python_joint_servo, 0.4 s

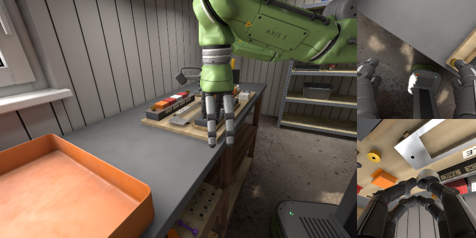R joints -4 17 18 70 119 106 113, 640 -272 952, 31 -43 -85, 82 57 0, 0, tips 18 -6 146, 18 7 146, -18 5 146, -18 -5 146. L joints 2 33 3 76 122 145 -142, 599 217 968, -1 0 -100, 14 -99 0, 126, tips 18 74 147, 18 -74 147, -18 -74 147, -18 74 147. Torso joints 813. Base. Camera 614 591 1152, 18 -90 -40, -98 -17 -6
right.servo_j([-0.072, 0.305, 0.311, 1.215, 2.086, 1.844, 1.972])
right.gripper.move(0.000)
right.move_thumb(0.018, -0.006, 0.146)
right.move_index(0.018, 0.007, 0.146)
right.move_middle(-0.018, 0.005, 0.146)
right.move_ring(-0.018, -0.005, 0.146)
left.servo_j([0.037, 0.580, 0.045, 1.318, 2.128, 2.536, -2.477])
left.gripper.move(0.126)
left.move_thumb(0.018, 0.074, 0.147)
left.move_index(0.018, -0.074, 0.147)
left.move_middle(-0.018, -0.074, 0.147)
left.move_ring(-0.018, 0.074, 0.147)
torso.move(0.813)
base.move(0.000, 0.000, 0.000)

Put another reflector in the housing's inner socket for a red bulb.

right.servo_j([-0.254, 0.173, 0.367, 1.338, 2.036, 1.931, 1.934])
right.move_thumb(0.018, 0.006, 0.140)
right.move_index(0.018, -0.010, 0.137)
right.move_middle(-0.018, -0.014, 0.136)
right.move_ring(-0.018, 0.014, 0.136)
left.servo_j([0.038, 0.581, 0.045, 1.318, 2.130, 2.534, -2.476])
